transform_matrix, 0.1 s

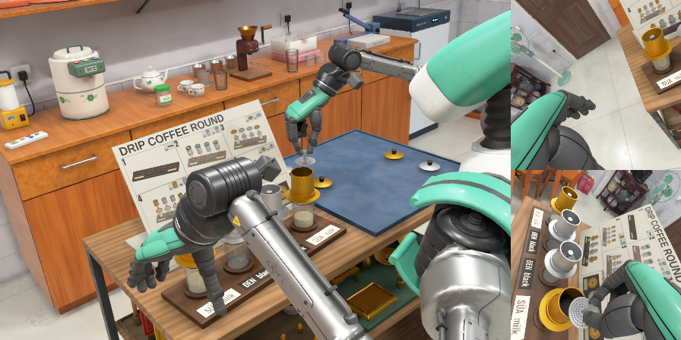R 502 -97 210, 0 0 -100, 63 78 0, 0, tips 16 36 125, 16 58 126, 6 44 67, -10 41 60, -21 40 54. L 350 447 243, 0 0 -100, -100 1 0, 96, tips 15 12 123, 21 -106 124, 4 -106 125, -13 -107 122, -28 -104 102. Base. Camera -84 818 685, 56 -70 -43, -80 -60 -7
right matrix: -0.779 0.628 0.001 0.502 0.628 0.779 -0.005 -0.097 -0.004 -0.003 -1.000 0.210; gripper: 0.000; thumb: 0.016 0.036 0.125; index: 0.016 0.058 0.126; middle: 0.006 0.044 0.067; ring: -0.010 0.041 0.060; little: -0.021 0.040 0.054
left matrix: -0.009 -1.000 0.003 0.350 -1.000 0.009 0.000 0.447 0.000 -0.003 -1.000 0.243; gripper: 0.096; thumb: 0.015 0.012 0.123; index: 0.021 -0.106 0.124; middle: 0.004 -0.106 0.125; ring: -0.013 -0.107 0.122; little: -0.028 -0.104 0.102
base: 0.000 0.000 0.000

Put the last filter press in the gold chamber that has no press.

right matrix: -0.794 0.608 -0.001 0.497 0.608 0.794 0.006 -0.076 0.004 0.004 -1.000 0.211; thumb: 0.016 0.043 0.124; index: 0.017 0.052 0.124
left matrix: -0.009 -1.000 0.004 0.349 -1.000 0.009 0.000 0.447 0.000 -0.004 -1.000 0.243
